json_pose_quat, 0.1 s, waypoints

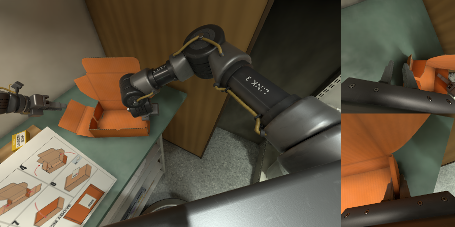R 575 -17 813, 49 -11 -86, -20 -98 1, 9. L 652 362 873, 41 -50 -76, -18 -86 47, 25. Base. Camera 122 -17 1388, 59 -14 -80, -23 -97 0
{"right": {"position": [0.575, -0.017, 0.813], "rotation": [0.032, 0.960, -0.094, 0.261], "gripper": 0.009}, "left": {"position": [0.652, 0.362, 0.873], "rotation": [0.258, 0.938, -0.031, 0.228], "gripper": 0.025}, "base": [0.000, 0.000, 0.000]}

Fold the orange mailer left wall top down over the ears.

{"right": {"position": [0.575, -0.017, 0.811], "rotation": [0.036, 0.961, -0.092, 0.256], "gripper": 0.000}, "left": {"position": [0.651, 0.359, 0.871], "rotation": [0.257, 0.939, -0.028, 0.228]}, "base": [0.000, 0.000, -0.001]}
